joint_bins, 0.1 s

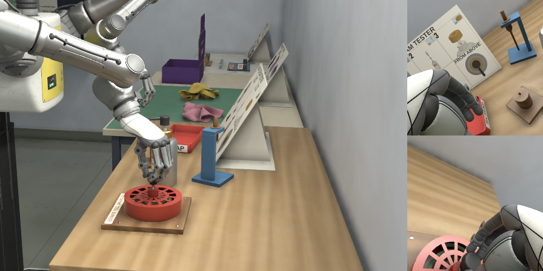R joints 101 102 -115 121 -122 55 -98, 499 -466 110, 0 0 -100, 87 -50 0, 22, tips 15 31 134, 25 70 135, 7 69 135, -11 64 131. L joints 116 33 -90 134 -107 84 -52, 384 -3 173, 0 0 -100, -100 0 0, 33, tips 15 -26 134, 25 -75 135, 6 -75 135, -11 -76 132. Torso joints 704. Base. Camera 657 -1695 577, -3 96 -29, 100 4 3

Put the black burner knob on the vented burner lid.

127 127 128 128 126 127 130 16 128 128 128 128 128 128 128 128 128 128 128 128 128 128 128 128 128 128 128 82 128 128 128 128 128 128 128 128 128 128 128 128 128 128 128 128
